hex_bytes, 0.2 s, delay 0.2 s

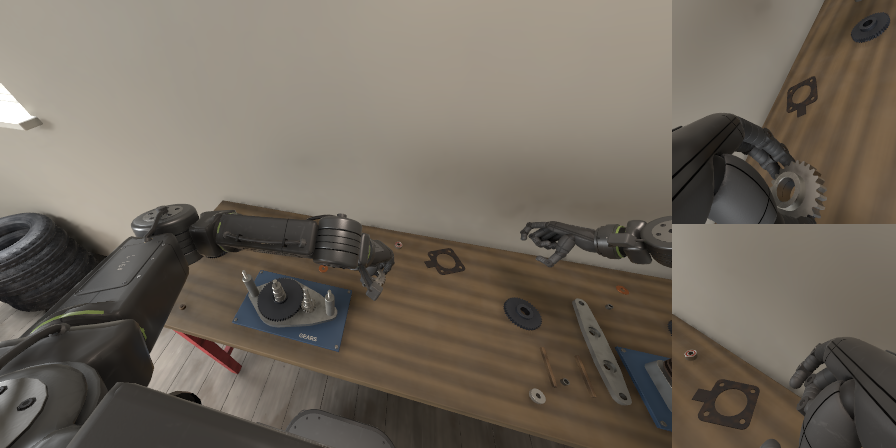R 448 436 333, -52 85 -1, -3 0 100, 31, tips 13 10 91, 13 69 92, 5 37 62, -9 34 56, -18 33 50. L 85 449 273, 0 100 0, -77 0 -64, 39, tips 13 -11 104, 20 -64 105, 5 -64 105, -9 -36 47, -18 -35 43. Base. Camera 1427, 0 72 69, 100 0 0

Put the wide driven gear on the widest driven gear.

7FA7FE7FF8008008009E58008008008008008008008008008008008008008008008057FC800800800800B20800800800800800800800800800800800800800800800800523801
